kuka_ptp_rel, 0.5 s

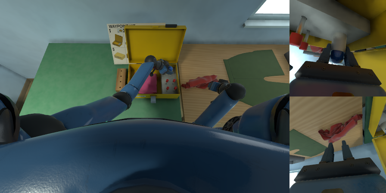R joints 40 -9 133 12 -93 -18, 401 -422 199, 53 -16 -83, 30 96 0, 28. L joints -28 30 58 38 -59 -59, 586 -191 98, 19 -70 -69, 97 26 1, 43. Torso joints 714. Base. Head 0 69. Camera 86 -1 833, 36 0 -93, 0 -100 0

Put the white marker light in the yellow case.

R: PTP_REL {A1 -0.08, A2 -0.10, A3 0.18, A4 -0.06, A5 -0.02, A6 0.06}
L: PTP_REL {A1 0.20, A2 0.78, A3 -5.90, A4 2.19, A5 3.94, A6 -3.99}
L: GRIP(34.7)
